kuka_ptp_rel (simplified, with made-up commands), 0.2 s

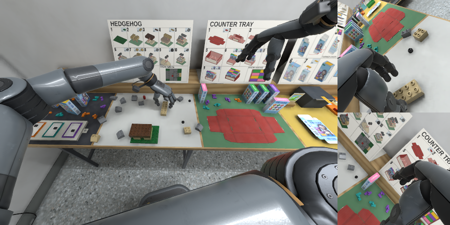R joints 94 135 -73 119 -68 71 -173, 400 -377 305, 0 0 -100, 100 1 0, 96, tips 17 -13 122, 29 106 123, 6 107 125, -18 107 121. L joints 88 34 -80 83 122 -58 -53, 534 -97 58, 0 0 -100, 34 94 0, 49, tips 17 -14 124, 27 -80 125, 6 -79 125, -13 -40 67. Torso joints 527. Head -14 51. Camera 124 -19 497, 61 -15 -77, -24 -97 0

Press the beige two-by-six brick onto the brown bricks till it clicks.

R: PTP_REL {A1 -0.32, A2 0.34, A3 -0.24, A4 0.43, A5 -0.02, A6 -0.60, A7 -0.09}
L: PTP_REL {A1 -0.80, A2 0.06, A3 -2.11, A4 0.57, A5 -0.17, A6 2.51, A7 -1.28}
L: GRIP(48.6)
SET_torso({t1 3.3})
